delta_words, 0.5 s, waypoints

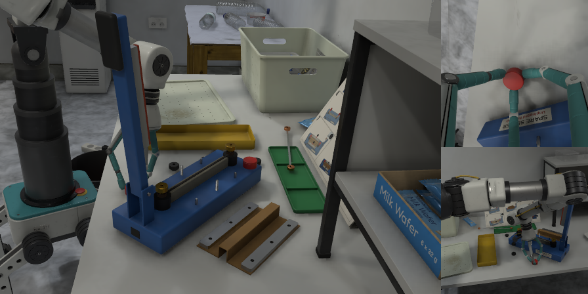R -179 566 889, -14 97 -19, 98 12 -13, 29, tips 0 -22 199, 18 10 199, -18 9 199. Base. Camera 1282, 2 45 89, 100 -4 0

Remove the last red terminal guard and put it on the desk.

R down 1 tipaway 0 open 7t500496500i502501500m496502499
